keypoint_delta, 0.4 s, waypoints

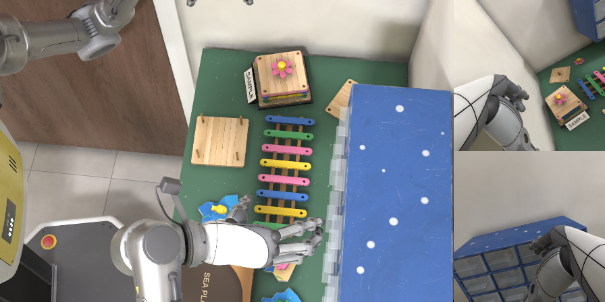R 14 951 336, 48 63 62, 85 -17 -49, 104, tips 9 -10 133, 25 112 135, 7 113 135, -11 113 131. L -94 1096 858, 0 100 0, -100 0 -8, 94, tips 9 10 133, 22 -112 135, 5 -89 132, -12 -96 132. Base. Camera 1348, -7 90 42, 100 7 0

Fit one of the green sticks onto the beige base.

R500500500500500500500500500 L500500500522500502479500498t500500500i495500500m502542453r501553441
